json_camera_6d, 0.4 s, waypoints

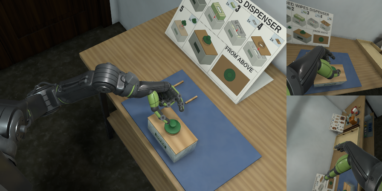R 71 203 480, 60 -64 47, 74 67 -4, 96, tips 15 -12 123, 21 106 124, 4 106 125, -13 107 122, -28 104 102. L 87 52 918, 54 82 21, -72 58 -38, 27, tips 15 -18 124, 15 -76 125, 7 -43 74, -10 -41 66, -21 -39 59. Base. Camera 1741, 0 -55 -83
{"right": {"position": [0.071, 0.203, 0.480], "rotation": [0.289, -0.372, -0.882, 0.743, 0.668, -0.039], "gripper": 0.096, "thumb": [0.015, -0.012, 0.123], "index": [0.021, 0.106, 0.124], "middle": [0.004, 0.106, 0.125], "ring": [-0.013, 0.107, 0.122], "little": [-0.028, 0.104, 0.102]}, "left": {"position": [0.087, 0.052, 0.918], "rotation": [0.430, -0.057, -0.901, -0.724, 0.575, -0.381], "gripper": 0.027, "thumb": [0.015, -0.018, 0.124], "index": [0.015, -0.076, 0.125], "middle": [0.007, -0.043, 0.074], "ring": [-0.010, -0.041, 0.066], "little": [-0.021, -0.039, 0.059]}, "base": [0.000, 0.000, 0.000]}

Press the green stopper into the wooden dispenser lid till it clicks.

{"right": {"position": [0.071, 0.203, 0.480], "rotation": [0.289, -0.372, -0.882, 0.743, 0.668, -0.038], "gripper": 0.096, "thumb": [0.015, -0.012, 0.123], "index": [0.021, 0.106, 0.124], "middle": [0.004, 0.106, 0.125], "ring": [-0.013, 0.107, 0.122], "little": [-0.028, 0.104, 0.102]}, "left": {"position": [0.087, 0.016, 0.862], "rotation": [0.430, -0.056, -0.901, -0.725, 0.573, -0.382], "gripper": 0.027, "thumb": [0.016, -0.018, 0.124], "index": [0.015, -0.075, 0.125], "middle": [0.007, -0.043, 0.073], "ring": [-0.010, -0.040, 0.066], "little": [-0.021, -0.039, 0.059]}, "base": [0.000, 0.000, 0.000]}
